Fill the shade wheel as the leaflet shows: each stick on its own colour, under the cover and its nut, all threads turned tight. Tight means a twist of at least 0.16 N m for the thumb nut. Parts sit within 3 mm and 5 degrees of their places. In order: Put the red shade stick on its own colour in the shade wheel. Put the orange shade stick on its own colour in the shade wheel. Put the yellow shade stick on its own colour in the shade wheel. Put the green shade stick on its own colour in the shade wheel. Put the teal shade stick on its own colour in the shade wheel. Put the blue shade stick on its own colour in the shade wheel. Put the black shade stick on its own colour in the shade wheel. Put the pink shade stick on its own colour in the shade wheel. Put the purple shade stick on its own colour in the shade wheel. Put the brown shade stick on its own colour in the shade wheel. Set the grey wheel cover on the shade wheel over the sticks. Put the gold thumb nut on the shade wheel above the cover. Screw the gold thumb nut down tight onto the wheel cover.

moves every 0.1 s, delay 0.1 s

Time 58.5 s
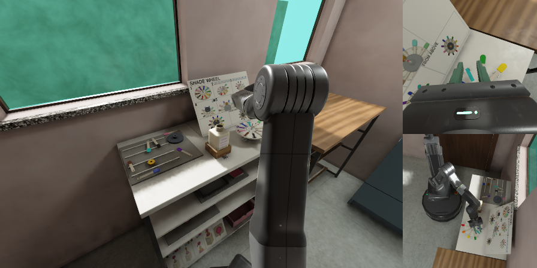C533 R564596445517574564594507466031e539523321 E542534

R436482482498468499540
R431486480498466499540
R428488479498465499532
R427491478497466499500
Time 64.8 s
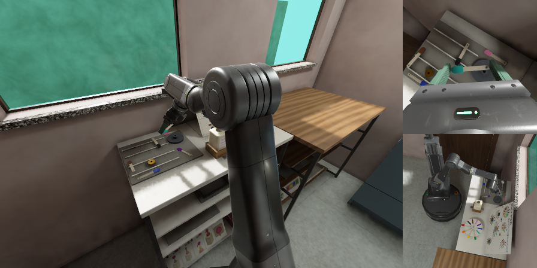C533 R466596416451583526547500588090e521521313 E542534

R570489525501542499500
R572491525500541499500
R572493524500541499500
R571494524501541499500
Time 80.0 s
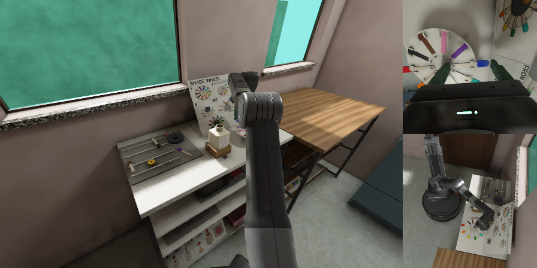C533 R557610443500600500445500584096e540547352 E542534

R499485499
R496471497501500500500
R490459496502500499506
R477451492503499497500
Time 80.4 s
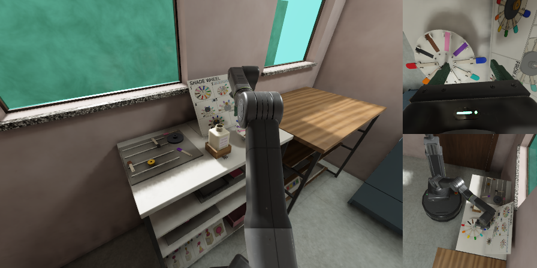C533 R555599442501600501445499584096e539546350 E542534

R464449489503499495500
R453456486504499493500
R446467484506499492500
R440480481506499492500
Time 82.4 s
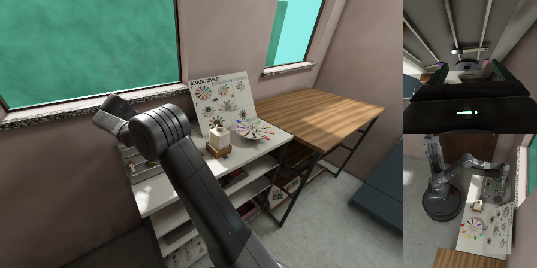C533 R447610411546582535439500580102e479546323 E542534

R500502500
hold
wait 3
R502500500
R502500501
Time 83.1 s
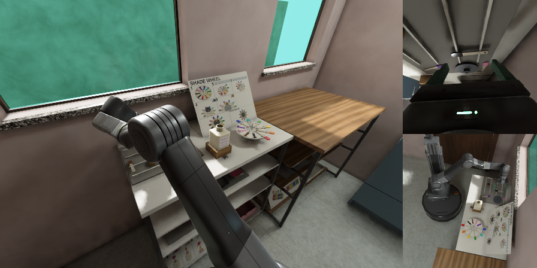C533 R447611412545582535439500579102e479547323 E542534

hold
hold
hold
R501503499
R501507499
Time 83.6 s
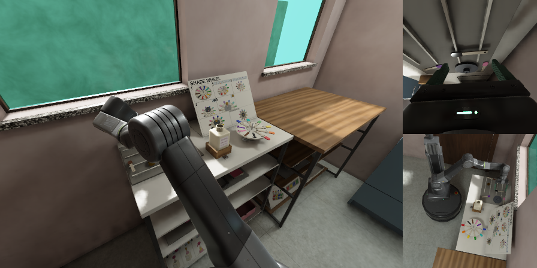C533 R447612412545582535439500579102e479547323 E542534

R501510500500501500500
R501511500
R501510500
R501506500
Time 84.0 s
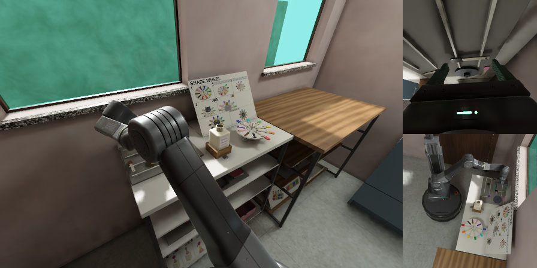C533 R447616412546582534440500580102e479548324 E542534

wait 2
R501499499500500500460
R501499499500500500460
R501499500500500500460
hold
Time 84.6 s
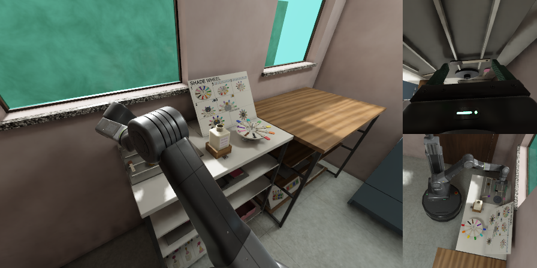C533 R447617412546582534440500580100e478548324 E542534

R501500500500500500460
R500500499500500500490
R500499499500500500490
R501499499500500500490
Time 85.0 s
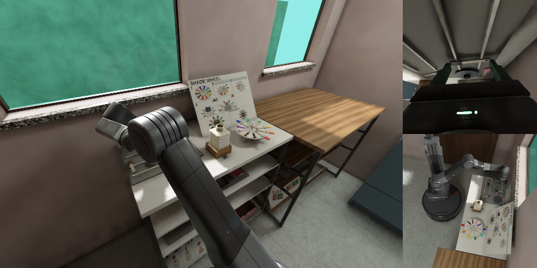C533 R447617412546582534440500580090e478548324 E542534

hold
hold
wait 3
R501493500
R502484500
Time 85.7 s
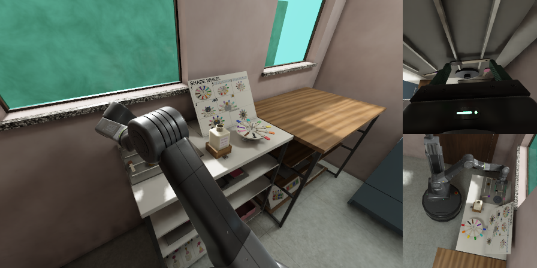C533 R447616412546582534440500580090e479548324 E542534

R508471500500502500500
R516460500500503500500
R530452500500505500500
R543449500500508500500
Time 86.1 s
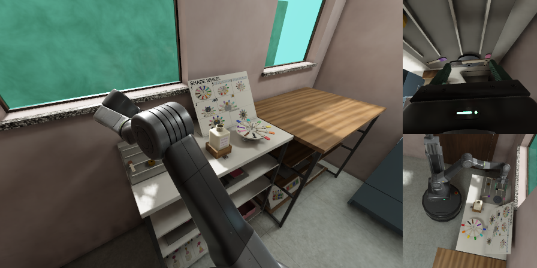C533 R454600412548582532444500583090e484542322 E542534

R553453500500510500500
R560459500500510500500
R565467500500510500500
R568474500500511499500
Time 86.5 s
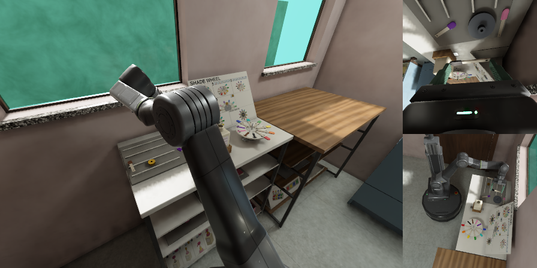C533 R479582412551582525456500590090e498532320 E542534

R570481500500511499500
R571486500500511500500
R572492500500511500500
R572498500500511499500
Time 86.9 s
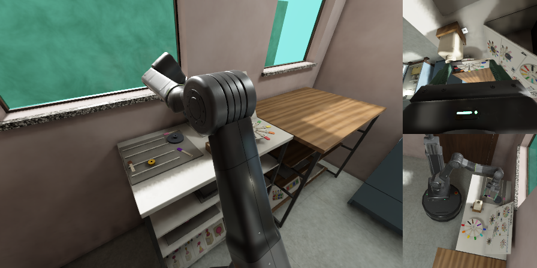C533 R510576412555582516472500596090e512526318 E542534

R572504499500511499500
R571510499500511500500
R569518499500511500500
R566525500500511499500
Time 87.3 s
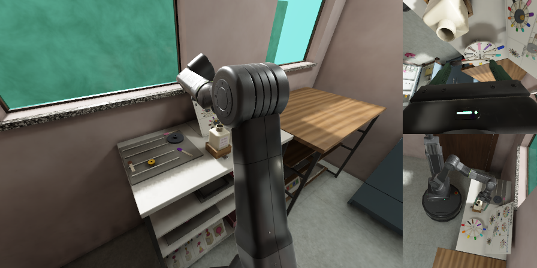C533 R541581412557582506488501599090e524524319 E542534

R561533500500511499500
R554539499500510500500
R540539499501507500500
R527535499501504499500
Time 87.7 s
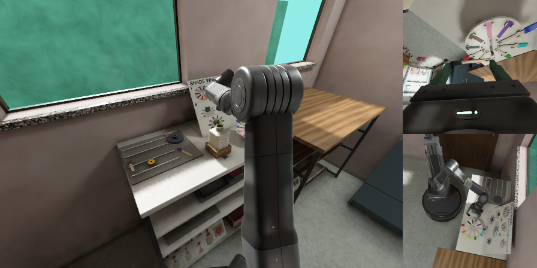C533 R564597412557582498503501600090e531526325 E542534

R514526499500502499500
R505517499500501500500
R501507499
hold
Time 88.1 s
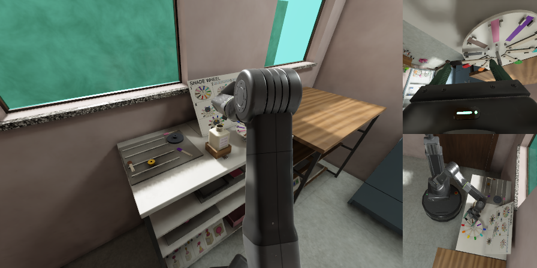C533 R568605412558582497505500600090e532528328 E542534

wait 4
R499499499
hold
hold
hold
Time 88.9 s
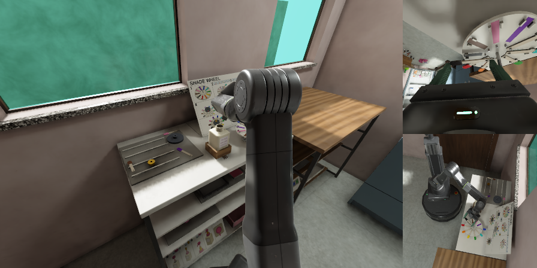C533 R567605412558582497505500600090e532528328 E542534

R500503498
R500506498
R500506499
R500504499
R500504499
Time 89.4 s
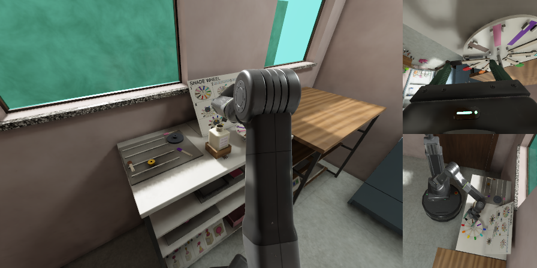C533 R567607412558582497505501600090e532528329 E542534

R500503499500500500510
R500502499500500500505
hold
hold
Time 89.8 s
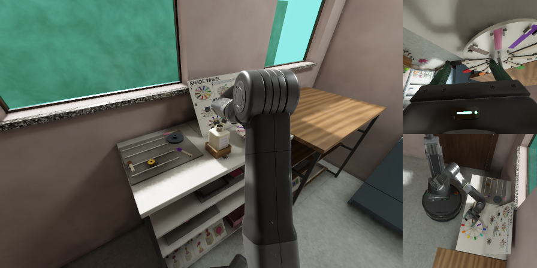C533 R567609412558582497505500600094e532528329 E542534

hold
R501499499
hold
hold
hold
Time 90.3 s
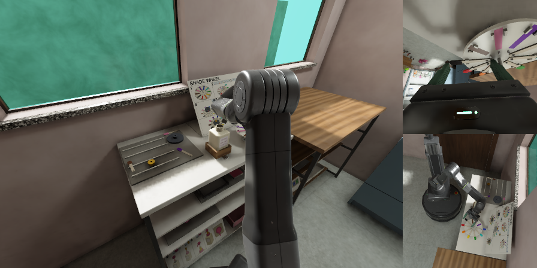C533 R567609412558582497505501600095e532528329 E542534

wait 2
R500492499
R499484499
R495471498501500500500
R489459495503501500506
R476450491506501500500
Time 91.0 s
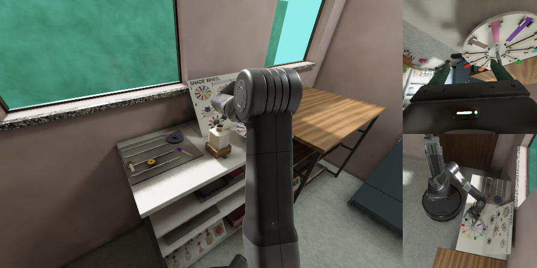C533 R566600412558582497505500600095e531526324 E542534

R463448488509502499500
R451452490513503500500
R443460493517503501500
R437469499521504503500
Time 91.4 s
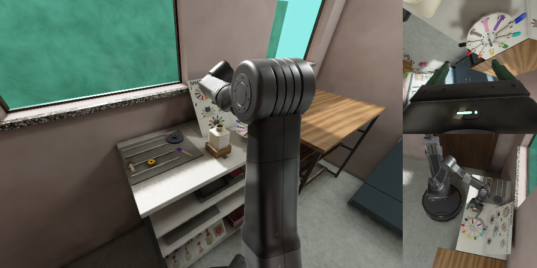C533 R548579408558581509509483598101e527520312 E542534

R433477505524505507500
R430486512527505512500
R429494516528506516500
R429504520527506522500
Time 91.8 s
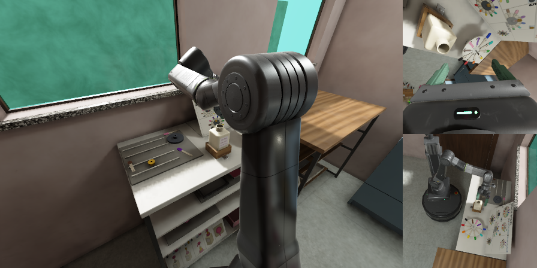C533 R518570411549580535520450584101e521518305 E542534

R429512524526505528500
R432521527522505533500
R436530528517505537500
R441539529511505539500
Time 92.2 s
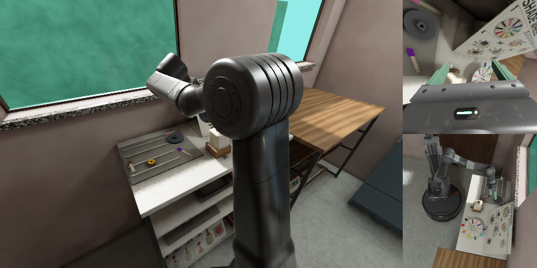C533 R488576422520578560552440561101e516520306 E542534

R447545529505504540500
R455550528499503539500
R463551525495502535500
R473547519493501526500
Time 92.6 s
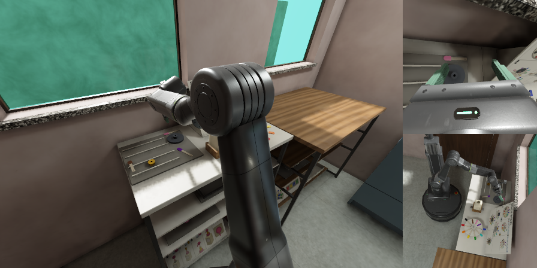C533 R466596433480575563581476554101e511526317 E542534

R483541513494501518500
R492529507496501510500
R498518503498500504500
R500508500
